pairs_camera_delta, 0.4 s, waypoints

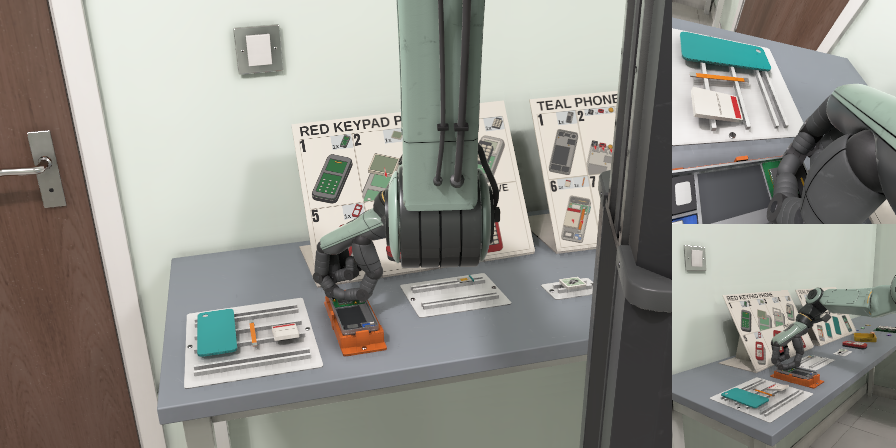R 16 126 1109, -1 97 26, -87 -13 47, 0, tips 22 48 128, 26 61 129, 8 54 76, -14 52 68. Base. Camera 1350, -6 -93 -37

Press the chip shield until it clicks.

position x=+1 y=+15 z=+3 rotation rx=-0.3 ry=+0.2 rz=-0.1 thumb thumb_x=+4 thumb_y=+23 thumb_z=-14 index index_x=+5 index_y=-19 index_z=-13 middle middle_x=+0 middle_y=+0 middle_z=+1 ring ring_x=+0 ring_y=+0 ring_z=+0 | base forward=+0 left=+0 turn_left=+0.0
